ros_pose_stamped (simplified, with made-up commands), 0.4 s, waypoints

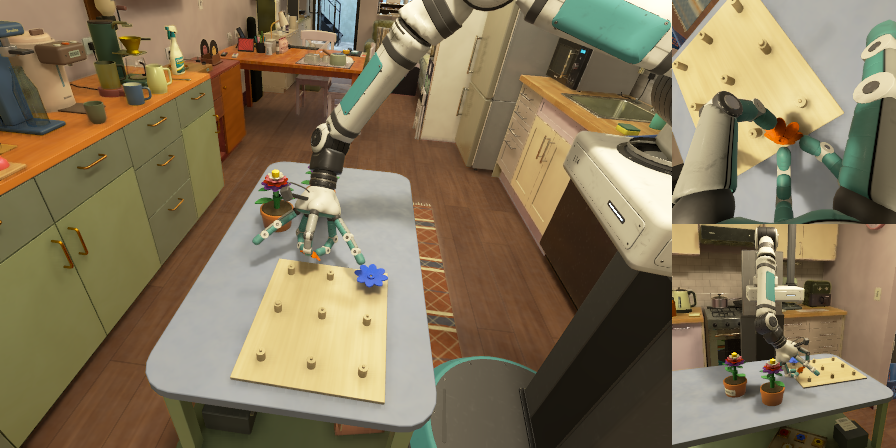R 621 58 44, -1 58 -81, 8 -81 -58, 37, tips 0 -27 132, 111 -36 131, 16 22 133, -15 21 132, -111 -36 131. Base. Camera 449 639 546, 17 -81 -57, -97 -24 6
pose: {position: {x: 0.6207, y: 0.0576, z: 0.0439}, orientation: {x: -0.951, y: -0.040, z: -0.006, w: 0.307}}
gripper: {position: 0.0369}
thumb: {thumb_x: 0.0000, thumb_y: -0.0266, thumb_z: 0.1323}
index: {index_x: 0.1112, index_y: -0.0360, index_z: 0.1306}
middle: {middle_x: 0.0157, middle_y: 0.0219, middle_z: 0.1330}
ring: {ring_x: -0.0153, ring_y: 0.0208, ring_z: 0.1322}
little: {little_x: -0.1107, little_y: -0.0359, little_z: 0.1311}
base: {forward: 0.0000, left: 0.0000, turn_left: 0.000}

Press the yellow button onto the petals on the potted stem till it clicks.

pose: {position: {x: 0.6146, y: 0.0631, z: 0.0362}, orientation: {x: -0.940, y: -0.003, z: -0.002, w: 0.342}}
gripper: {position: 0.0360}
thumb: {thumb_x: 0.0000, thumb_y: -0.0261, thumb_z: 0.1320}
index: {index_x: 0.1107, index_y: -0.0359, index_z: 0.1311}
middle: {middle_x: 0.0154, middle_y: 0.0209, middle_z: 0.1323}
ring: {ring_x: -0.0149, ring_y: 0.0204, ring_z: 0.1319}
little: {little_x: -0.1104, little_y: -0.0358, little_z: 0.1312}
